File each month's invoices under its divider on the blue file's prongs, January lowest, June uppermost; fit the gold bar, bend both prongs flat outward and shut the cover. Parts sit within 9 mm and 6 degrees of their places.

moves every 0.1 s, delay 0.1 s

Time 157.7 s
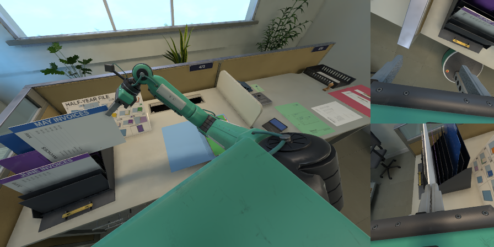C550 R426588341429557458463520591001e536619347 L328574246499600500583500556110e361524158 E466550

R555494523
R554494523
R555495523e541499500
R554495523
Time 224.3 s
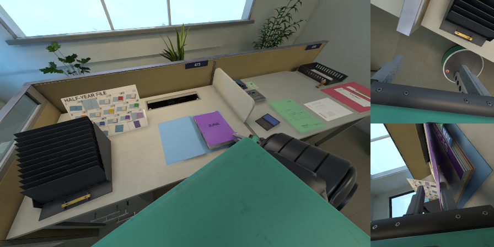C550 R574663363422520559513598483030e570652249 L328574246499600500583500556110e360523158 E466550

R501506500490499483500
R501507499490499483500e515496498
R502507499490499483500
R502506499490499483500
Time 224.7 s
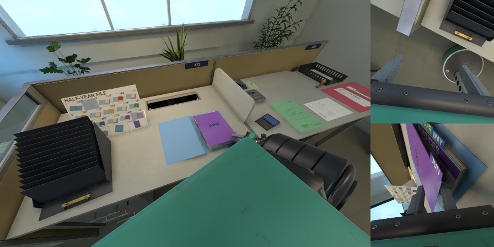C550 R574666363430547554536588470030e577650248 L328574246499600500583500556110e360523159 E466550

R503505498490499485500
R509503494494499491500
R515500489
R518493487
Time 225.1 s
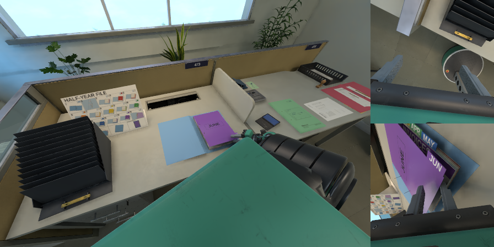C550 R576668361439564547551577461030e583647246 L328574246499600500583500556110e360523158 E466550

R517486487500500500500
R515475489e509494495
R513469490e510494497
R508478494
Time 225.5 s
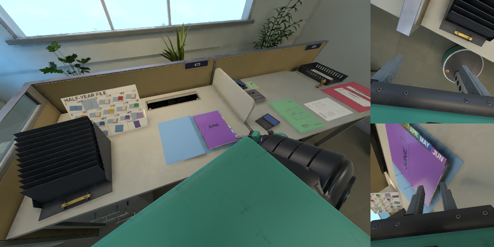C550 R583660356439564547551577461030e587645244 L328574246499600500583500556110e360523159 E466550

R504492498
R501499500
hold
hold
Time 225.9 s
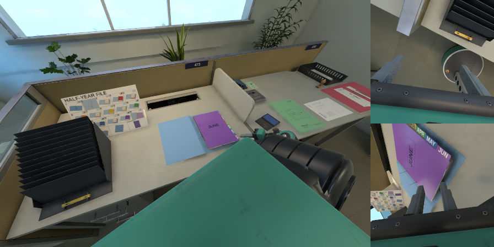C550 R584657355439564547551577461030e588644244 L328574246499600500583500556110e360523159 E466550

hold
R501500499
R501501499
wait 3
B501504505
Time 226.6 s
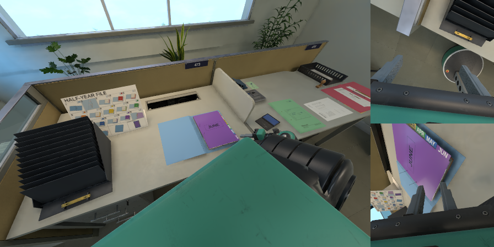C550 R584657355439564547551577461030e588644243 L328574246499600500583500556110e360523159 E466550

B502516519
B504531537
B506541550
B507543552
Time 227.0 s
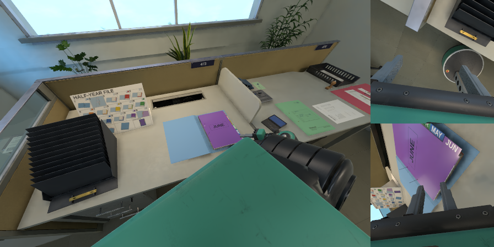C550 R583658354439564547551577461030e583644243 L327573246499600500583501556110e357523154 E466550

B505536543
B503521526
hold
hold
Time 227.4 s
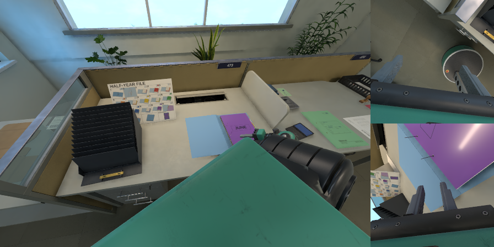C550 R586656356440564547552576462030e591644245 L329575247500600501583499556110e363523160 E466550

hold
hold
hold
hold
